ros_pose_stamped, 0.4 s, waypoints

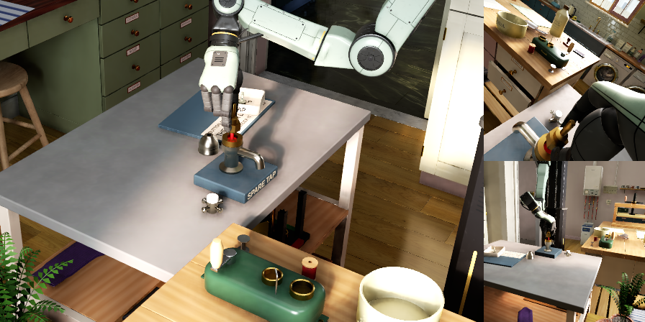R 435 303 154, -13 -2 -99, -44 90 4, 14, tips 19 33 148, 20 79 150, 8 54 76, -13 52 68. Base. Camera -598 1517 1029, 54 -66 -52, -76 -65 5
pose: {position: {x: 0.4354, y: 0.3033, z: 0.1539}, orientation: {x: 0.227, y: -0.972, z: -0.004, w: 0.067}}
gripper: {position: 0.0139}
thumb: {thumb_x: 0.0189, thumb_y: 0.0332, thumb_z: 0.1481}
index: {index_x: 0.0203, index_y: 0.0788, index_z: 0.1501}
middle: {middle_x: 0.0084, middle_y: 0.0538, middle_z: 0.0760}
ring: {ring_x: -0.0134, ring_y: 0.0518, ring_z: 0.0677}
base: {forward: 0.0000, left: 0.0000, turn_left: 0.000}

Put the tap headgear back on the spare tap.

pose: {position: {x: 0.4359, y: 0.3036, z: 0.1390}, orientation: {x: 0.227, y: -0.972, z: -0.003, w: 0.067}}
gripper: {position: 0.0000}
thumb: {thumb_x: 0.0204, thumb_y: 0.0484, thumb_z: 0.1442}
index: {index_x: 0.0223, index_y: 0.0630, index_z: 0.1459}
middle: {middle_x: 0.0084, middle_y: 0.0533, middle_z: 0.0762}
ring: {ring_x: -0.0134, ring_y: 0.0512, ring_z: 0.0678}
base: {forward: -0.0001, left: 0.0000, turn_left: 0.000}
